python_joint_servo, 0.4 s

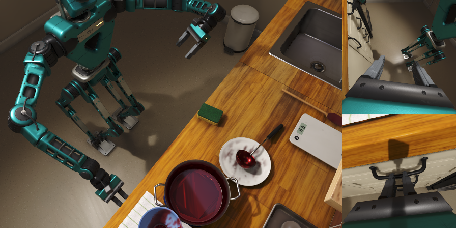R joints 93 57 -122 70 -104 16 32, 652 -445 810, 76 0 -65, 0 -100 0, 22. L joints 81 44 -55 75 -56 107 -71, 465 195 1025, -30 -66 -69, -91 41 0, 75. Torso joints 107. Camera 919 -557 1910, -29 43 -85, 81 59 2
right.servo_j([1.620, 0.993, -2.123, 1.221, -1.823, 0.274, 0.563])
right.gripper.move(0.022)
left.servo_j([1.408, 0.777, -0.965, 1.307, -0.979, 1.862, -1.239])
left.gripper.move(0.075)
torso.move(0.107)

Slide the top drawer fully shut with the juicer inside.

right.servo_j([1.632, 1.155, -2.057, 1.452, -2.115, 0.360, 0.778])
right.gripper.move(0.062)
